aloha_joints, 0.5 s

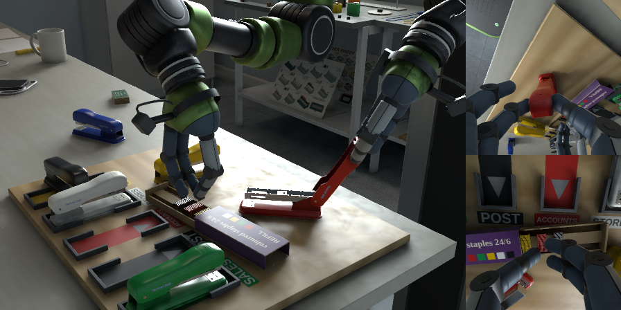R joints -11 11 96 41 -101 104, 511 -63 810, 0 0 -100, 14 -99 0, 5, tips 0 -12 146, 12 10 147, -12 10 147. L joints -37 -33 142 -31 -71 -107, 329 82 870, 24 -33 -91, 88 47 6, 29, tips 0 17 145, 12 -41 147, -12 -19 149. Torso joints 588. Camera 873 525 1160, -54 -74 -40, -80 59 -1
[-0.640, -0.570, 2.474, -0.540, -1.242, -1.870, 0.23, 0.000, 0.017, 0.145, 0.012, -0.041, 0.147, -0.012, -0.019, 0.149, -0.198, 0.197, 1.671, 0.712, -1.762, 1.810, 0.04, 0.000, -0.012, 0.146, 0.012, 0.010, 0.147, -0.012, 0.010, 0.147, 0.588]

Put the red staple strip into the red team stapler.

[-0.642, -0.567, 2.468, -0.542, -1.243, -1.868, 0.11, 0.000, 0.009, 0.142, 0.012, -0.041, 0.147, -0.012, -0.006, 0.145, -0.196, 0.196, 1.621, 0.705, -1.722, 1.774, 0.04, 0.000, -0.012, 0.146, 0.012, 0.010, 0.147, -0.012, 0.010, 0.147, 0.588]
